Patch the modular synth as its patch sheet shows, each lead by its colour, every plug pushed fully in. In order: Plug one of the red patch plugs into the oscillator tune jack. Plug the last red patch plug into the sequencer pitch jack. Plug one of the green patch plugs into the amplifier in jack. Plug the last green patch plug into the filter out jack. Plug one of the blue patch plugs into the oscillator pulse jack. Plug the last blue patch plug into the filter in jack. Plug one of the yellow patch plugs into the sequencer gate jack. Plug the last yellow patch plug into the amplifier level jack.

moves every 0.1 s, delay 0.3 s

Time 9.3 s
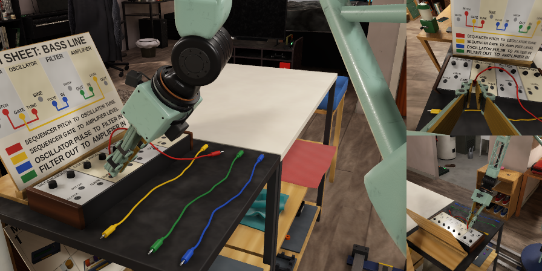C523 R451598441444576533550500586010e505421380

R500508500
hold
hold
hold
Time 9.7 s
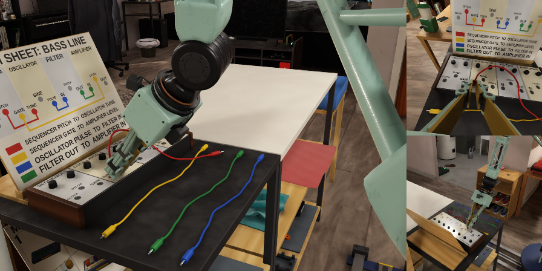C523 R451600441443576533550500586010e505422381

R501504500
R501501500499500498514
hold
hold
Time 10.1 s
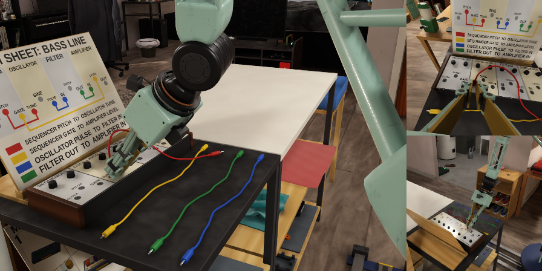C523 R451600441444576533550500586010e505422381

hold
R500498499
R504493497500501500500
R509487495501501499500
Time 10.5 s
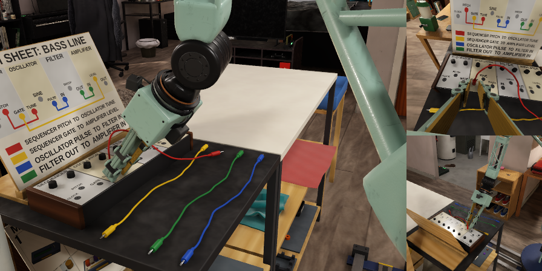C523 R451600441445577532550500586025e505422380

R513483495503497493500
R514484496505492486500
R514486499506489480500
R516487503507488476500
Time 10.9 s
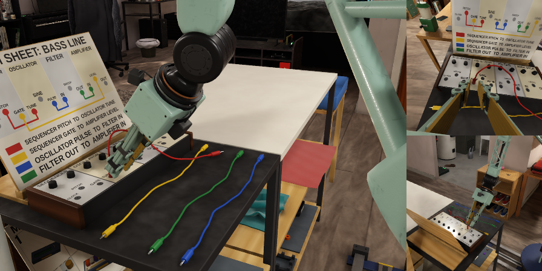C523 R454596439446577534550498586025e506419378

R516489507506488475500
R517490510506488474500
R518492515506489474500
R519493518505489474500
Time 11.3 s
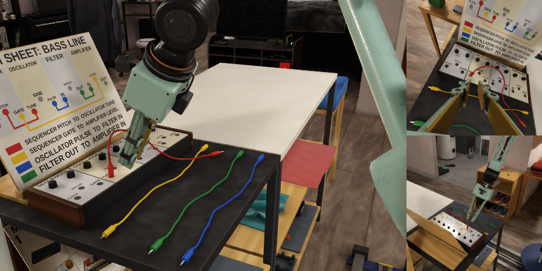C523 R461590440464587534531477592025e504409367

R518494520503491476500
R517494522502493478500
R517494523502494479500
R522496530502494477500
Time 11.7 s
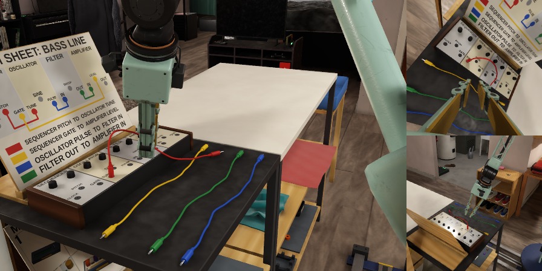C523 R470587447492593537501463593025e496406361

R527497538501493473500
R531501545500494471500
R533505547500495470500
R532510547499496470500
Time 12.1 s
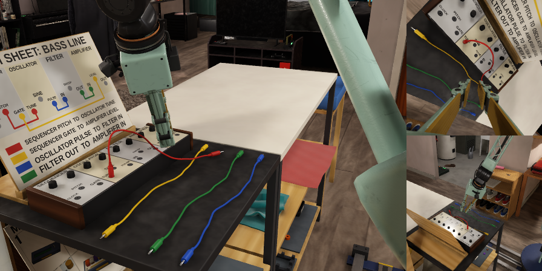C523 R480586459517591538478466591025e489411365

R531514546499497471500
R526521540499498474500
R522526533498499477500
R517529525499499480500
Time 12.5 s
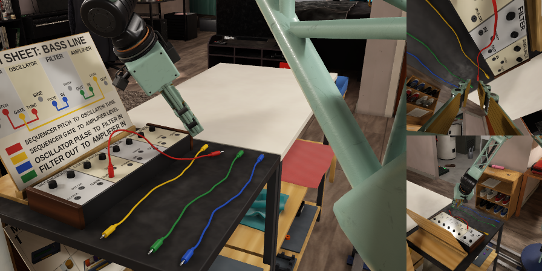C523 R492589476545582536463481591025e483424376

R511531517500499486500
R506527510501499491500
R503518505501499495500
R500510501
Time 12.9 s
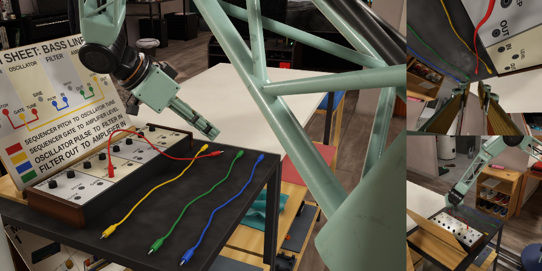C523 R501600489566568531459498591025e475449391

R499504500
hold
hold
hold
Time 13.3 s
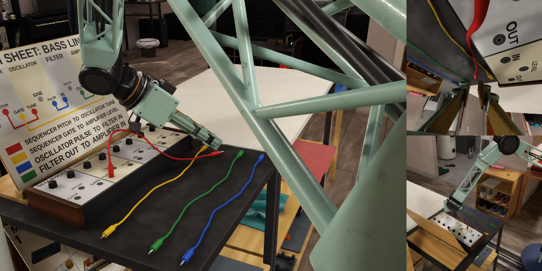C523 R502607491570564532458500591025e472460396

R500506500500497500500
R500512499500494500500
R500514499500495500500
R500511500
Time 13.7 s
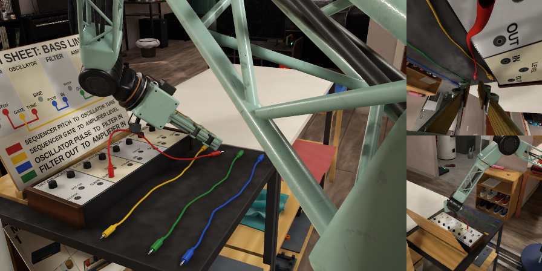C523 R502608491569564533457500590025e472460396

R499508501
R500506500500500501476
hold
hold
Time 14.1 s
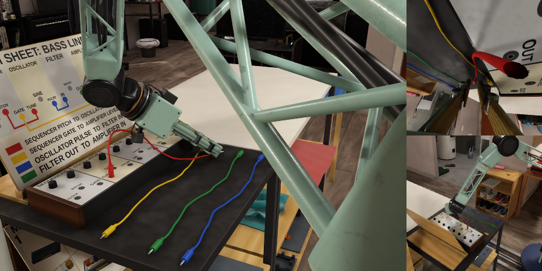C523 R502613491568564536453500588025e471463397

hold
hold
hold
R496496496500499500500
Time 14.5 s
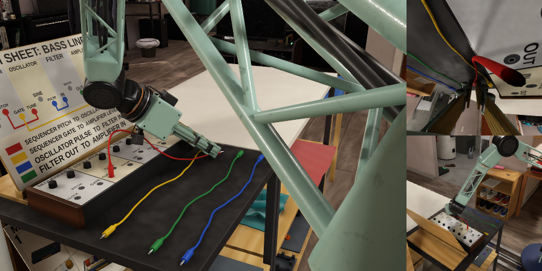C523 R502613491567564536453500588011e472463397

R490490490
R482482481500499504500
R476478474500499510500
R472478467501502519500
R469480465501505525500
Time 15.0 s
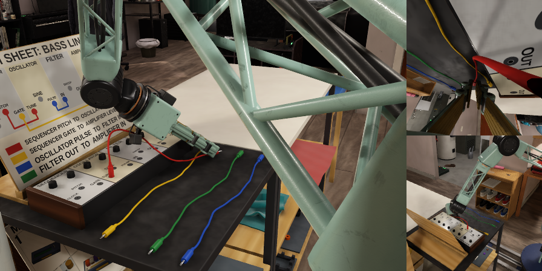C523 R499610488566565538451499587011e470457393

R469482464500507529500
R468484464499508530500
R469486465499509531500
R469488465499510531500
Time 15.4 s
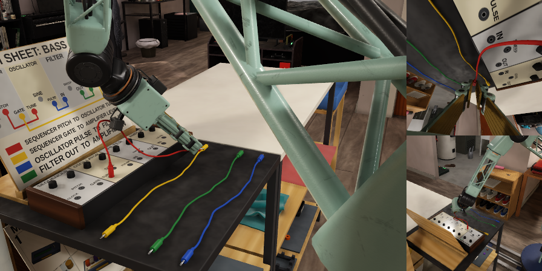C523 R488602476551576541454484587011e472439383

R471490466499511531500
R471491467498511530500
R471493467497511529500
R472496468497511529500
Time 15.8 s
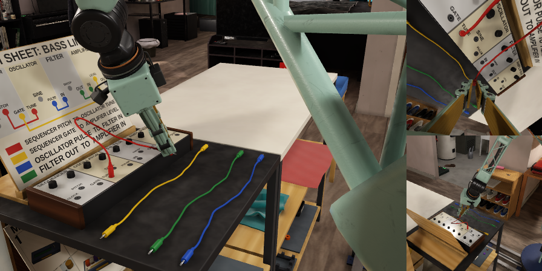C523 R472595458517591539480465591011e484416368

R476500471496510526500
R479504472496509523500
R480503476495509521500
R479504473493509522500
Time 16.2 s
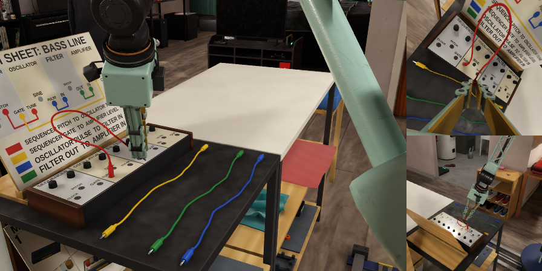C523 R460590447487592537511465593011e491409363

R475501477493510524500
R474502480493511524500
R475504483493510522500
R478506489494507517500
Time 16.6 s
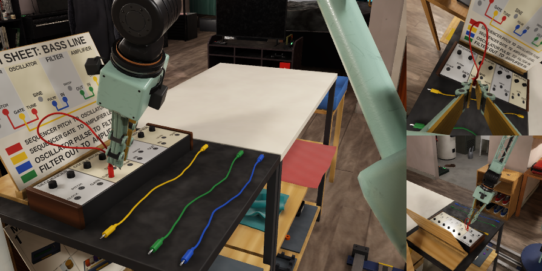C523 R450591436465587534534478591011e495409364

R482506495496504512500
R488506499498501507500
R494505501
R498502501
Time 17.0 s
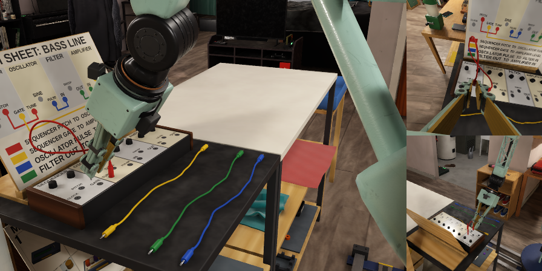C523 R441592429449579534550495587011e495412368

hold
hold
hold
hold
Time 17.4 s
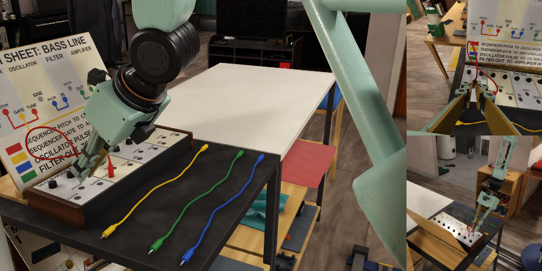C523 R438594429444576533551500586011e494416371

hold
R500501500
R500504501
R500506501
R500506500
R500505500
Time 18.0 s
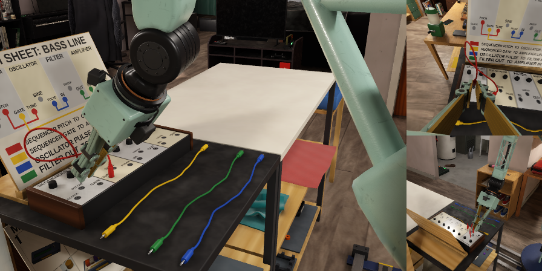C523 R438594429444576533551500586011e494416372

R500505500
R500506500
R500506500
R500507500
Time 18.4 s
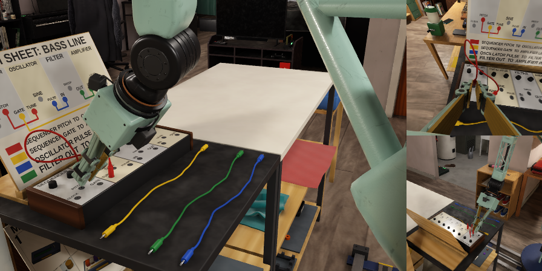C523 R438597429444576533551500586011e494418373

R500507500
R500508501
R500509501499500499500
R500509501
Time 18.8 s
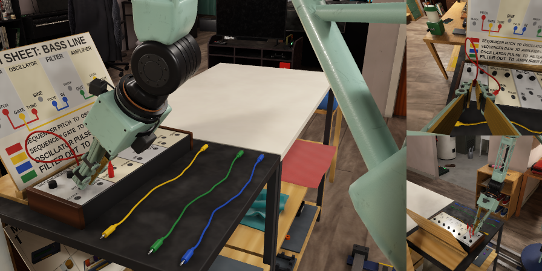C523 R437599429444576533551500586011e493420375

R500508500
hold
hold
R500504500
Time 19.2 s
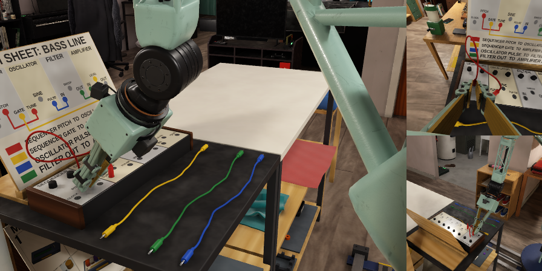C523 R438600429443575533550500586011e493421377

R500502501499500498514
R500501500
hold
hold
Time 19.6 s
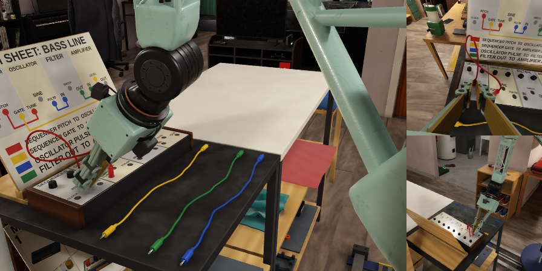C523 R438600429444576533550500586011e493421376

R501499500
R505493498
R510487495500500499500
R514483494501493494500
